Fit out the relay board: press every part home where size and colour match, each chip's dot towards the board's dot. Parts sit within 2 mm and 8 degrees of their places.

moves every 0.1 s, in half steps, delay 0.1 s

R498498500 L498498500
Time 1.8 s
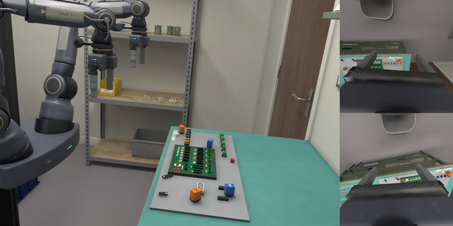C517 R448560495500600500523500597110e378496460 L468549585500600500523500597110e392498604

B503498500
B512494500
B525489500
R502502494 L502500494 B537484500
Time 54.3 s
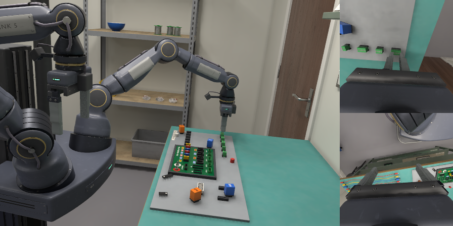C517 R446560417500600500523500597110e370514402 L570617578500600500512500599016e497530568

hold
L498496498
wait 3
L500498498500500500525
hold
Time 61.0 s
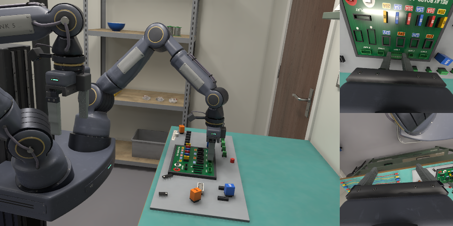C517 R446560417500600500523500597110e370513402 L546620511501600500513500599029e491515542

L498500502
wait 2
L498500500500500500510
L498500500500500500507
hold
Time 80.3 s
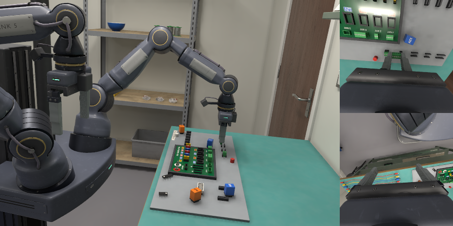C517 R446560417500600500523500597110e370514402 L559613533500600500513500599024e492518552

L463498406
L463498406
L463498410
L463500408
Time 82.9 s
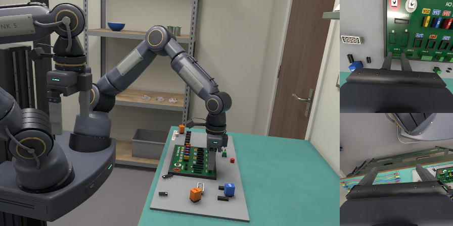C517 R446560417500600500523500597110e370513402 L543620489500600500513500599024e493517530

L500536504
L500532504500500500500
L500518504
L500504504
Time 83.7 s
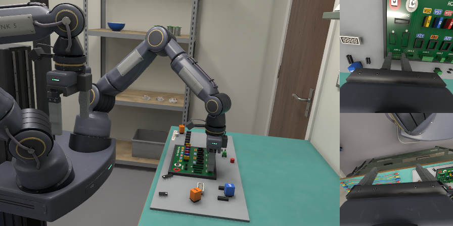C517 R446560417500600500523500597110e370514402 L543620489500600500513500599024e493518530

L498498502
hold
hold
hold
L498498502500500500510
L498498502500500500507
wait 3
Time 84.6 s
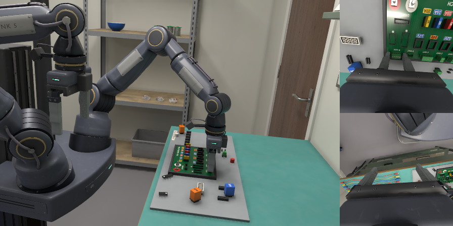C517 R446560417500600500523500597110e370514402 L543620489500600500513500599031e493517530

L500488502
L500472504
L506468514
L514474528500502500500
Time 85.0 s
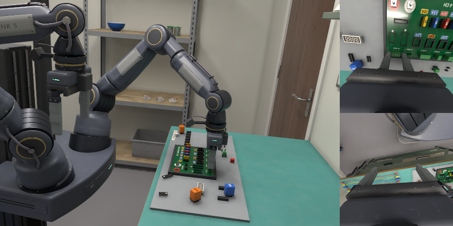C517 R446560417500600500523500597110e370513402 L544617489500600500513500599031e492516531

L529486556
L541492580500502500500
L547498594
L551500598500502500500
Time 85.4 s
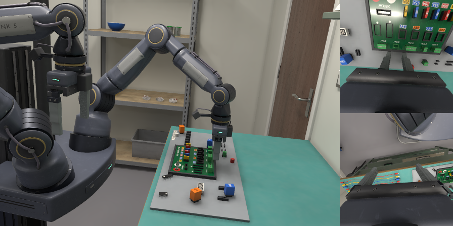C517 R446560417500600500523500597110e370513402 L552614505500600500514500599031e492516539

L549502596
L549504596500502500500
L539508576
L526512552
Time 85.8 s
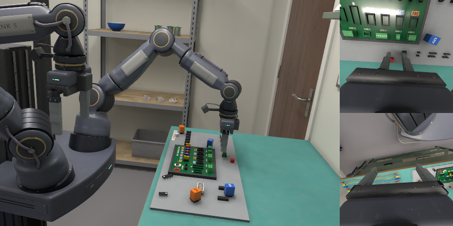C517 R446560417500600500523500597110e370514402 L561615522500600500515500599031e495519545

L512510528
hold
hold
hold
hold
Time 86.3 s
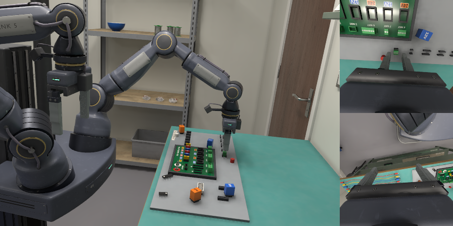C517 R446560417500600500523500597110e370514402 L563617527500600500515500599031e497522548

hold
hold
L498500498
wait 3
L498512502500498500500
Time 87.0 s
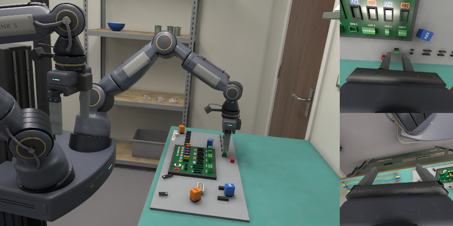C517 R446560417500600500523500597110e370513402 L563617526500600500515500599031e497522547

L498524502500496500500
L498530502500496500500
L498522500
L498512500
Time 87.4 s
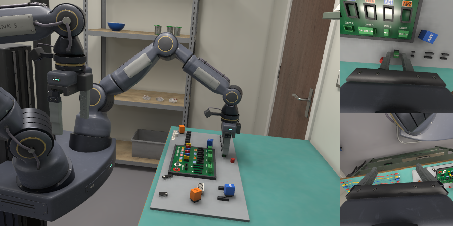C517 R446560417500600500523500597110e370513402 L563622526500600500513500599031e499524547

hold
L498498502
hold
L498498502500500498469
hold
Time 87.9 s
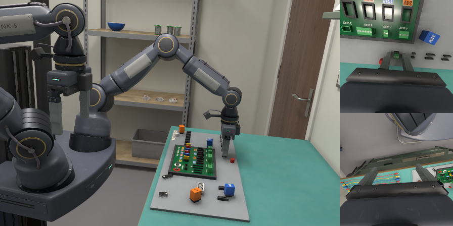C517 R446560417500600500523500597110e370514402 L563623526500600500513500599031e499524547

L498498500
hold
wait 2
L498496500
L498478498
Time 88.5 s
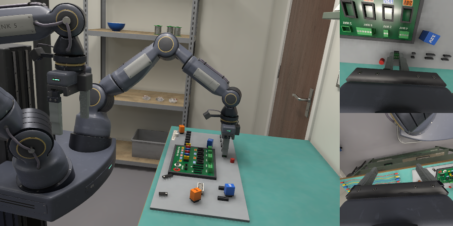C517 R446560417500600500523500597110e370514402 L563622526501600500513500599014e498523547

L494460494
L482450478
L470456458
L457472442
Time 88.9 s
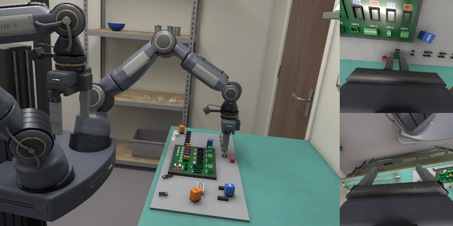C517 R446560417500600500523500597110e370514402 L561615523501600500513500599014e494519546

L451488432
L447498427
L447500429
L453504436
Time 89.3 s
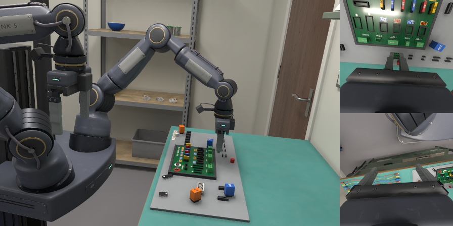C517 R446560417500600500523500597110e370513402 L551613509501600500513500599014e490514540

L462510448
L476516468
L488520486
hold
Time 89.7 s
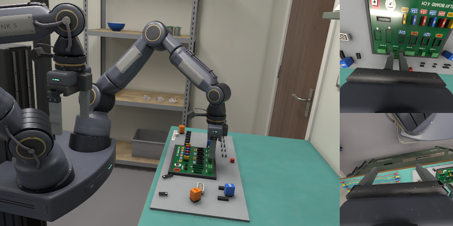C517 R446560417500600500523500597110e370513402 L545615500501600500513500599014e490514536

L498504502
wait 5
L500500502
hold
hold
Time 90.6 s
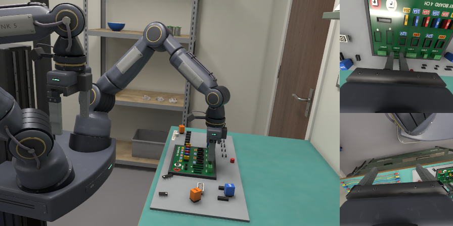C517 R446560417500600500523500597110e370513402 L545617500501600500513500599014e490514536

hold
L498504500
L498510500
L498518502
L498522502
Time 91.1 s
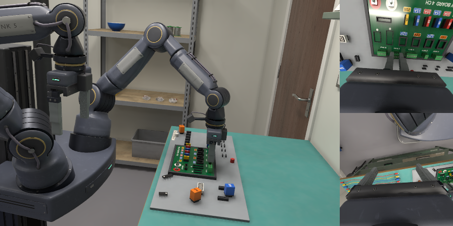C517 R446560417500600500523500597110e370513402 L545619499500600500513500599014e491515536

L498530502
L500532502
L500532502
L500530504
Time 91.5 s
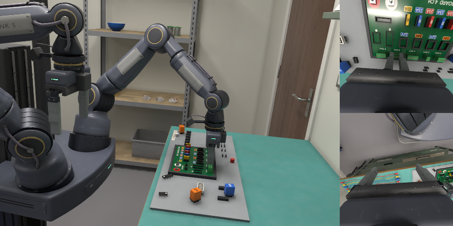C517 R445560417500600500523500597110e370513402 L544620499501600500513500599014e492516535

L500518504
L500504504
L500500504
hold
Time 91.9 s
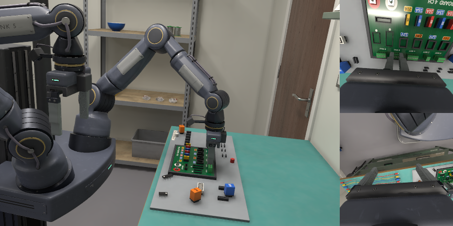C517 R446560417500600500523500597110e370514402 L544620499500600500513500599014e492516535

L500500502
hold
L500500502500500500513
hold
hold
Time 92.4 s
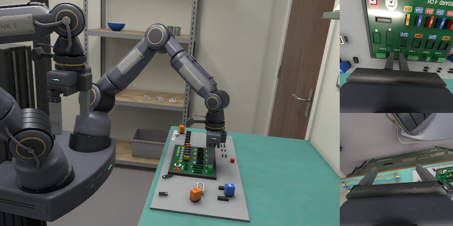C517 R446560417500600500523500597110e370513402 L544620499500600500513500599014e492516535

hold
L498496502
L498482502
L500468502
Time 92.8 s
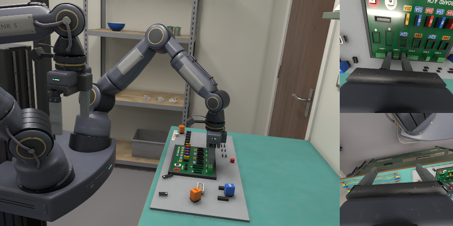C517 R446560417500600500523500597110e370513402 L545619500500600500513500599027e491515536

L512468508
L526476518
L552488534
L572496547
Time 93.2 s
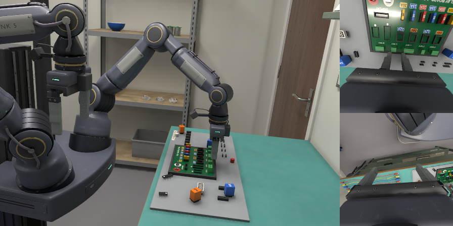C517 R446560417500600500523500597110e370513402 L551614503500600500513500599027e492516537

L581504553
L580510551
L560518539
L538522528
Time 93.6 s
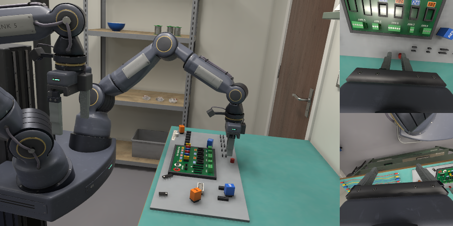C517 R446560417500600500523500597110e370514402 L566616513500600500513500599027e500525539

L518514514
hold
hold
hold
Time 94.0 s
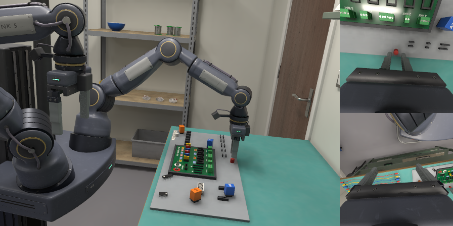C517 R446560417500600500523500597110e370514402 L569618515500600500513500599027e502527540

hold
L498512500
L498526500
L498530502
L500522502
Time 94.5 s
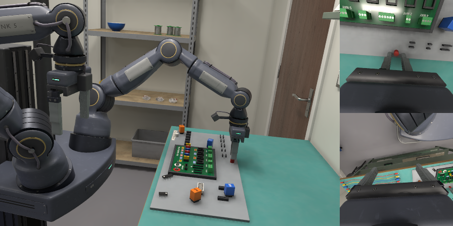C517 R446560417500600500523500597110e370514402 L569622515500600500513500599027e503529539

L498512502
hold
L498498500
hold
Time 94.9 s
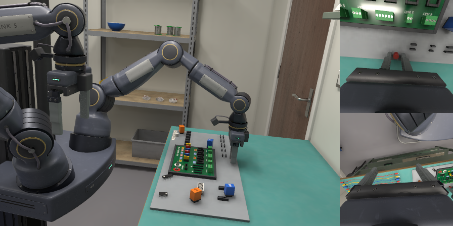C517 R446560417500600500523500597110e370514402 L569624515500600500513500599027e503529539

hold
hold
L498500502500500500473
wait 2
L498498500
hold
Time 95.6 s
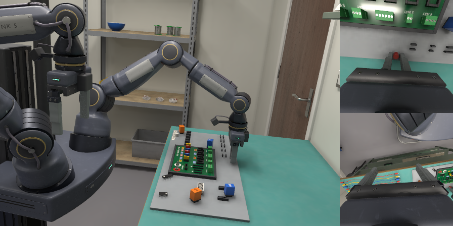C517 R446560417500600500523500597110e370514402 L569624515500600500513500599015e503529539

hold
L492488498500502500500
L480468492500508500500
L458452482500518500500
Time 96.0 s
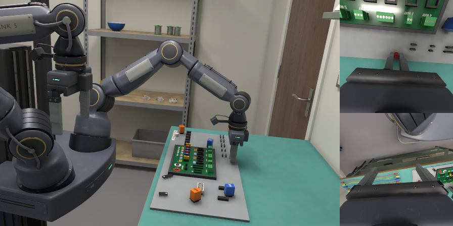C517 R446560417500600500523500597110e370514402 L567622514500600500515500599014e502527539

L434448471500526500500e458450514
L418462463500532500500
L412480461500536500500
L412494461500536502500
